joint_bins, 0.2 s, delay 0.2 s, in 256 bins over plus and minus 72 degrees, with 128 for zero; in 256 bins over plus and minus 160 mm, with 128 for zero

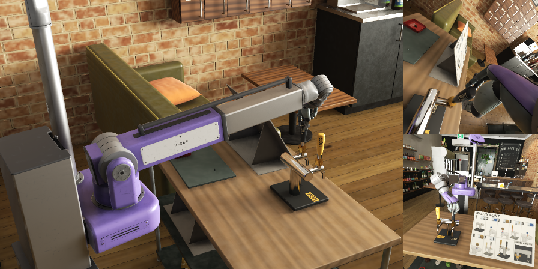R joints 8 96 272 35 -83 -72, 831 4 1057, 1 -1 -100, 45 89 0, 25, tips 15 28 122, 24 68 123, 7 67 123, -8 32 78, -18 33 70. Torso joints 681. Base. Camera -367 -1189 1886, 46 76 -46, 84 -54 -4

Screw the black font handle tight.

127 128 116 125 136 141 20 128 136 127 127 128 128 127 127 127 128 127 127 128 128 127 128 128 128 128
